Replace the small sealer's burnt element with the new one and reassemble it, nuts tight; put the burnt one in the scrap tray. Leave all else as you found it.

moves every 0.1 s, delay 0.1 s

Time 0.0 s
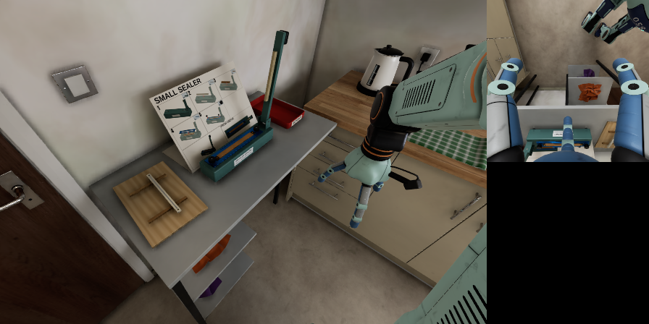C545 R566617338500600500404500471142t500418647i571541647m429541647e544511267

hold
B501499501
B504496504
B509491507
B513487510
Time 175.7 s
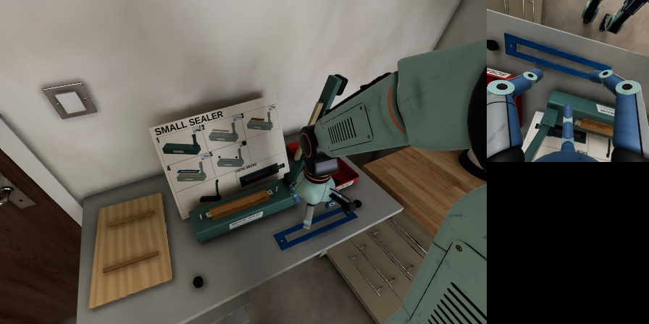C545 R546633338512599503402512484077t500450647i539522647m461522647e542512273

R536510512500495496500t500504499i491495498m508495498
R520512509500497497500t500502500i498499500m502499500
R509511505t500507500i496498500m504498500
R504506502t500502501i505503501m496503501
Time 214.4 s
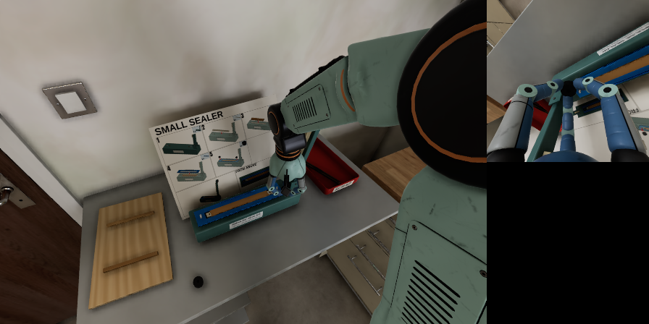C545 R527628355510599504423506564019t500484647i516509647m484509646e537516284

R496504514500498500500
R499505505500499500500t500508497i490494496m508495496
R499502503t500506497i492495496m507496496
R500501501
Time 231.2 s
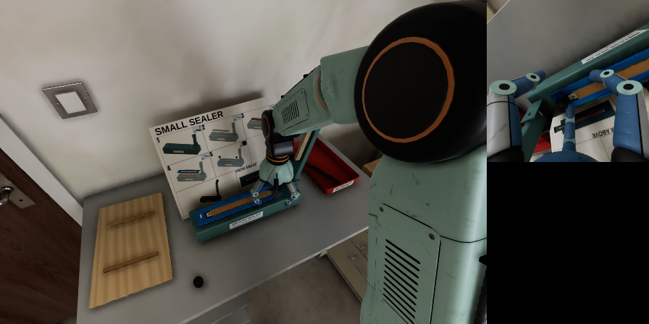C545 R521638354502600495420505560077t500453647i540523647m464528646e535520292

R513500497m493494501
R512500491m495490501
R507500486m499486500
R502500484m506487500
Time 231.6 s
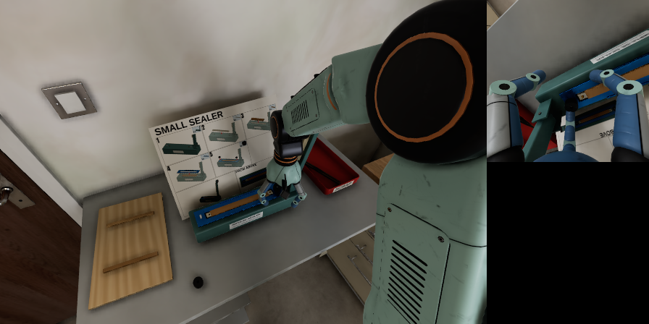C545 R525638352502600496420504559085t500453647i540523647m451532647e537519290

R500500488m511487500
Rm514490500
Rm511493499
Rm508500499
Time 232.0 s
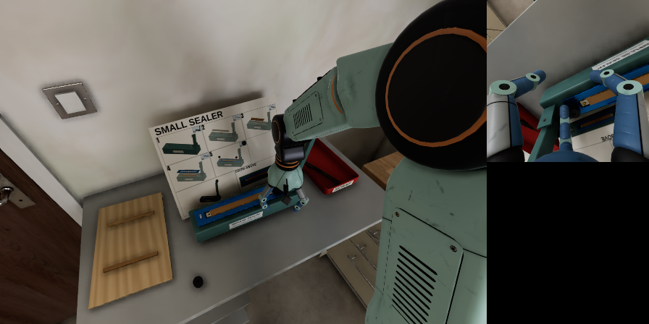C545 R526638349502600495420504560076t500453647i540523647m458517646e537518288

R499500499m501506500
R494500493m498508501
R487500489m496507501
R481500496m497507501
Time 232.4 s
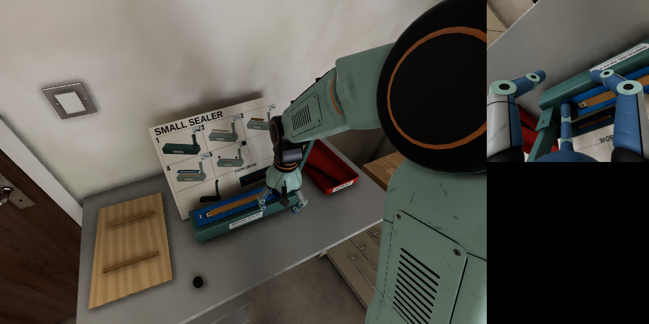C545 R524638347502600495420505560075t500453647i540523647m460519646e537517287

R479501508m498505500
R487501516m500502500
R499500519
R509500515
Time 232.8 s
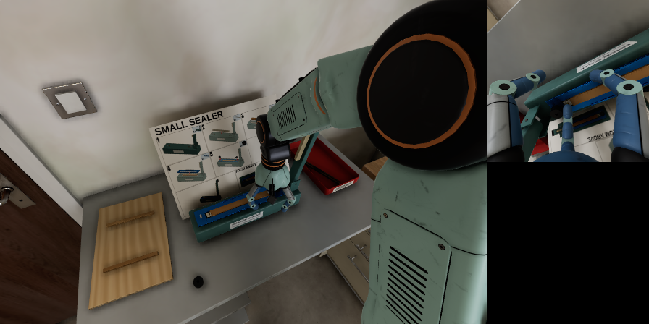C545 R518638351502600495420505560077t500453647i540523647m460523646e534519289

R513500508m499500500
R514500503m499499500
R514500500
R513500496m496493500
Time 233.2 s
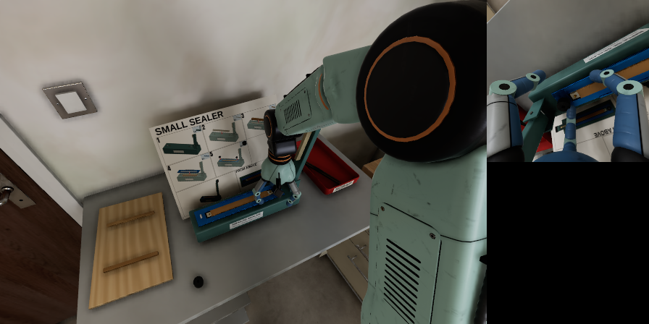C545 R522638354502600495420504559079t500453647i540523647m462531646e536520292

R511500492m498489500
R507500487m502486500
R502500483m507487500
R494500481m512488500
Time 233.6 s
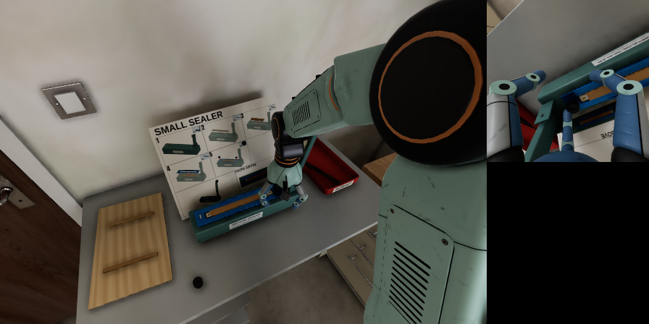C545 R526638351502600496420504560085t500453647i540523647m448526646e537518289

R486500483m514491499
R480500495m510495499
R479500507m503503500
R487501516m499507501
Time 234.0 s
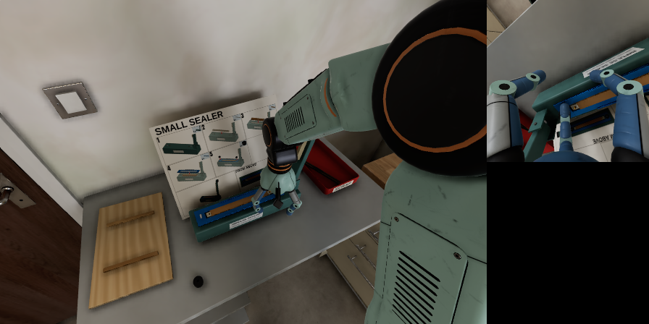C545 R519637347502600496420505560074t500453647i540523647m462515646e536517287

R499501518m497507501
R508500514
R513500508m498502500
R514500504m497501500
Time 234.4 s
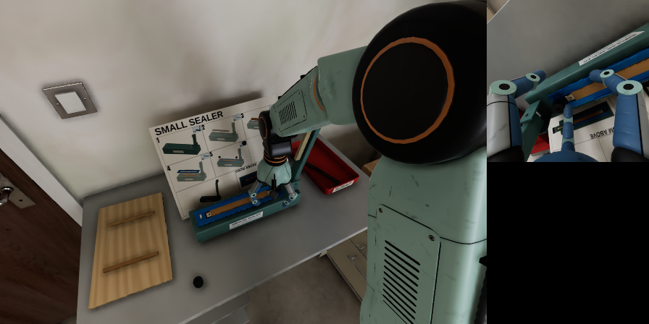C545 R520638353502600495420505560076t500453647i540523647m462525646e534520292

R514500501
R514500496m496496500
R511500491m498493500
R506500486m502489500
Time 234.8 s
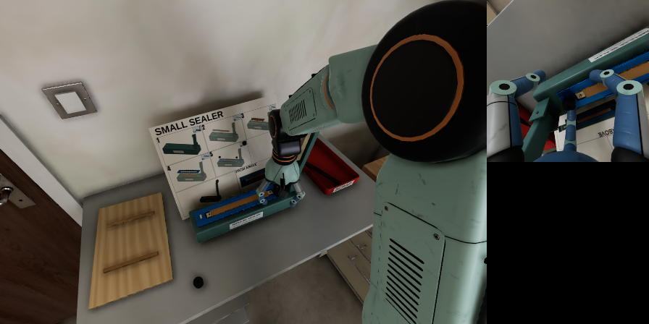C545 R525638353502600496420504559084t500453647i540523647m456535646e536519291

R502500483m506486501
R495500481m511484500
R487500482m517487500
R479500493m518493499
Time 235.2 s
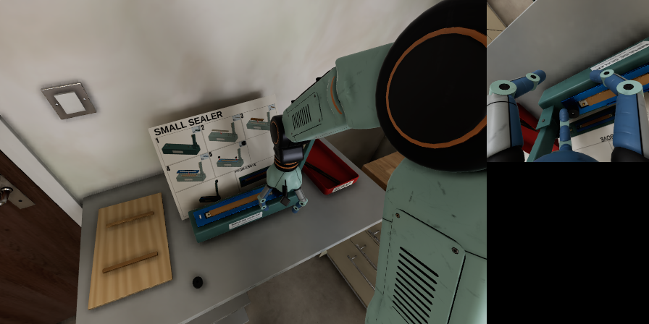C545 R524638347502600496420504560081t500453647i540523647m452519646e536517287

R478500506m507501500
R488501516m499506501
R499501519m497507501
R508500514m497505500
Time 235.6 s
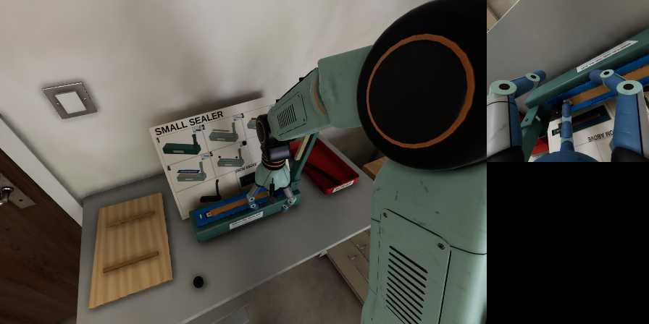C545 R518638351502600495420505560074t500453647i540523647m463519646e534519289

R513500508
R514500504m497500500
R514500501m495499500
R513500496
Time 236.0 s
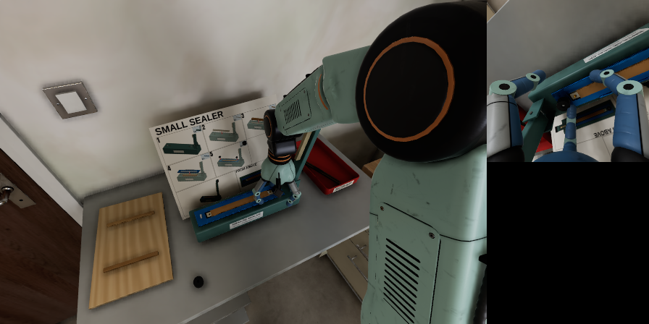C545 R522638354502600495420504559078t500453647i540523647m463531646e536520292

R511500491m497492501
R507500486m500489501
R502500483m505486500
R494501481m510484500
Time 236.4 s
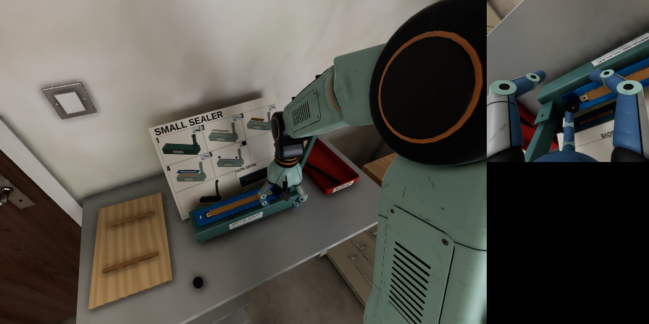C545 R526638351502600496420504560087t500453647i540523647m447531646e537518289

R487501482m517487500
R479500493m518493499
R478500507m507502500
R487500519m500506500
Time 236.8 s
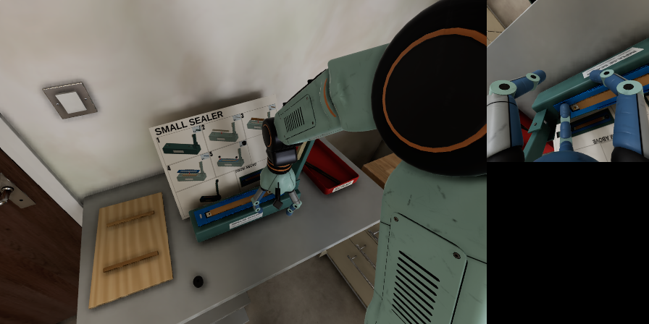C545 R519638347502600496420505560074t500453647i540523647m461516646e536517287

R498500525m497507501
R508500522
R513500515
R510500507
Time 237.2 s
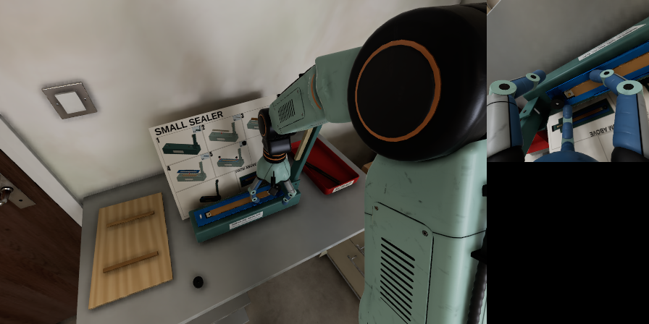C545 R520638356502600495420505560077t500453647i540523647m460523647e534520293

hold
hold
hold
R493500491
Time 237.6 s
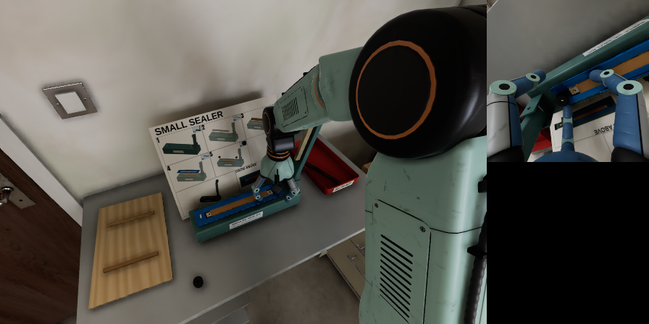C545 R521638357502600495420505560077t500453647i540523647m459523647e535521294

R489500484
R498500490
R510500501
R514500504
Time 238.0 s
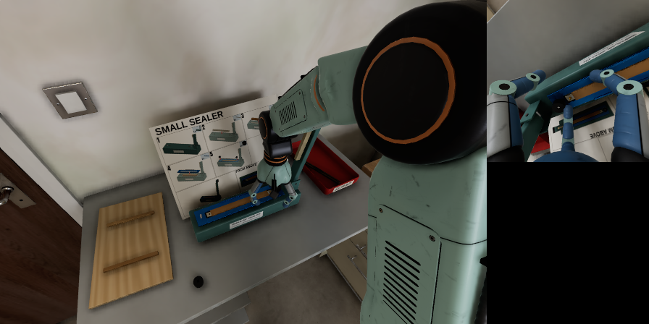C545 R520638353502600496420504560078t500453647i540523647m460526647e535520292

R514500501m498497500
R513500496m497495500
R511501491m499492500
R507501487m503488500
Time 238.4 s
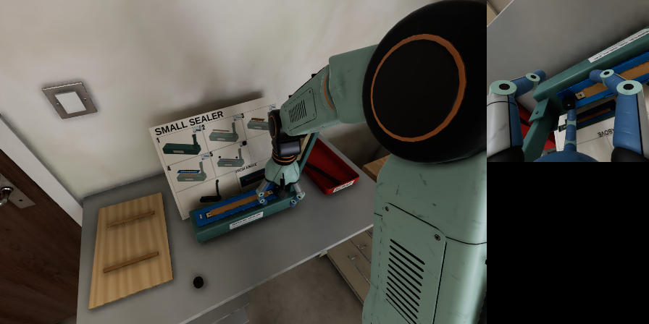C545 R525638353502600496420504559084t500453647i540523647m456535646e536519291

R502500484m507485500
R494500481m512483500
R487501481m518485499
R479500493m521491499
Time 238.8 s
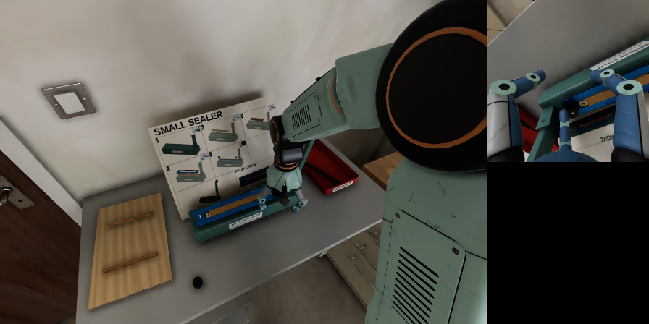C545 R524638347502600496420504560082t500453647i540523647m451519646e536517287

R478500508m507501500
R487501519m499507501
R498500525m496508501
R508500521m496505501
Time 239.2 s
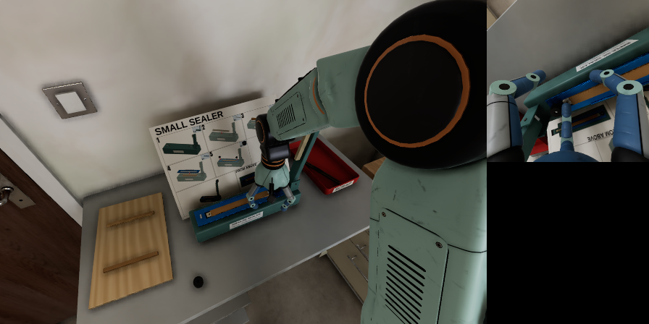C545 R517638351502600495420505560074t500453647i540523647m462520646e534519290

R513500514
R509500507
R503500502
hold
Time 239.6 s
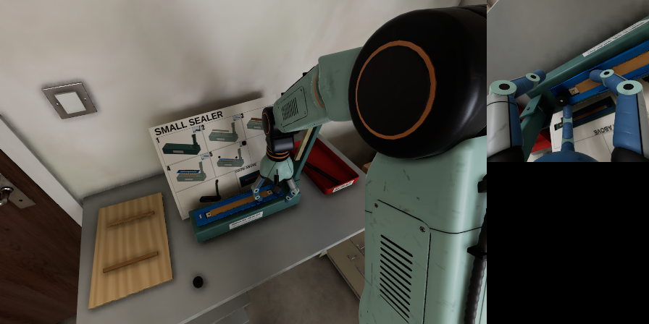C545 R521638357502600495420505560077t500453647i540523647m459523647e535521294

hold
R500500499
R501500497
R502500494
R503500493
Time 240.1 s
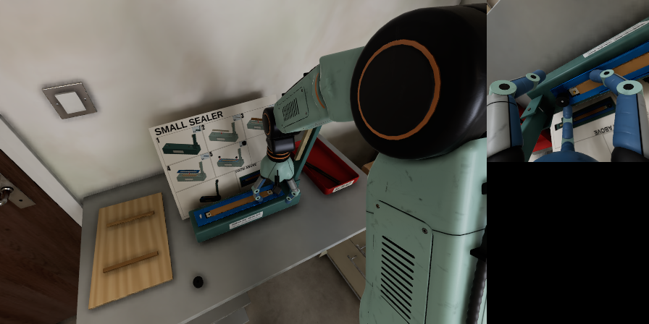C545 R521638356502600495420504560078t500453647i540523647m459523647e535521294

R505500495
R506500498
R506500498m503494499
R506500498m503493499
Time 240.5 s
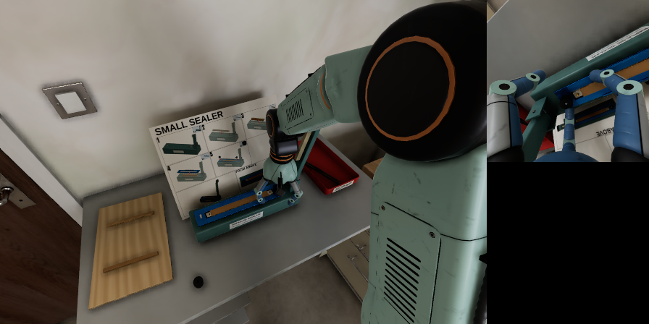C545 R523638354502600496420504560081t500453647i540523647m457529647e536520292

R506500500m504492499
R505500503m505490500
R502500505m505490500
R500500506m505491500
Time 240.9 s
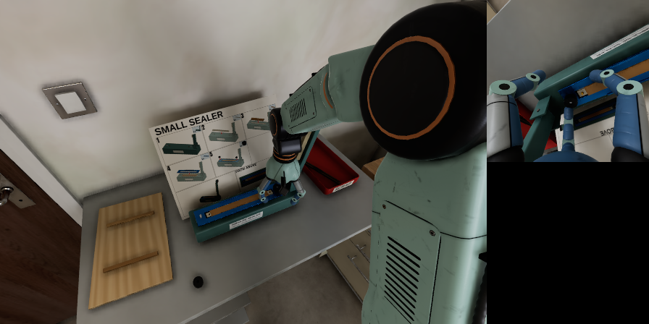C545 R525638355502600495420504560079t500453647i540523647m458524646e536520292

R499500504
Rm501500500
Rm498504500
Rm498505500
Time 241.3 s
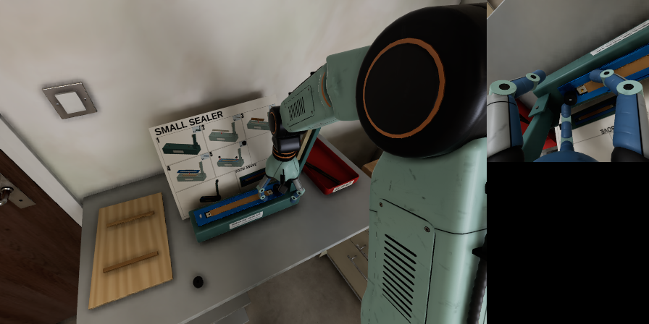C545 R525638357502600495420505560075t500453647i540523647m461519646e536520294

R500499500
R500490500
R499481499500499500500t500506500i495497500m506497500
R494483494500494500500t500512500i490494500m510494500
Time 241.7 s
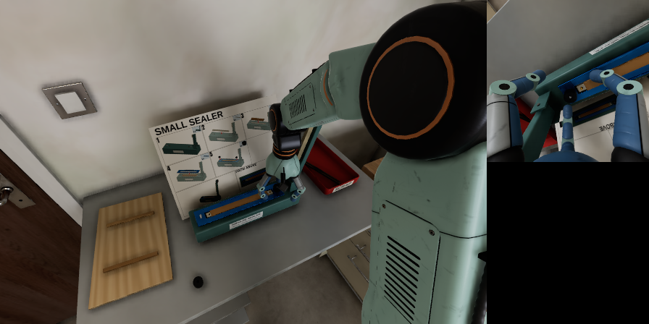C545 R525635357502600495420505560077t500453647i540523647m460523646e536520292

R489490488500488500500t500512500i490494500m510494500
R485496485500485501500t500512500i489494500m510494500
R483500483500483501500t500508500m507496500
R483501483500482501500t500510497i487493496m513493496
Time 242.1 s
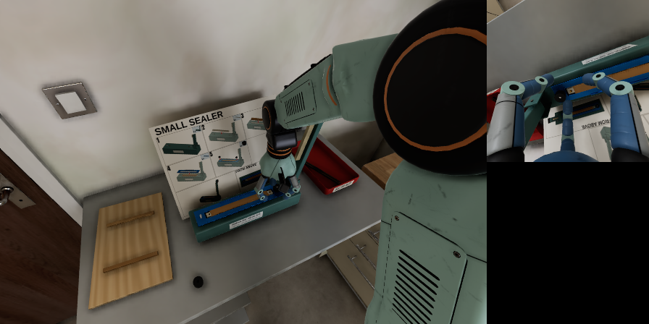C545 R520631351502600496410504544049t500468647i528516647m471516647e536517287

R483502483500482500500t500504500i496498500m504498500
R484502483499483500500t500508498i491495497m509495497
R483502483499483501500t500519492i478487488m522488488
R483502483500483501500t500504499i494496498m506496498
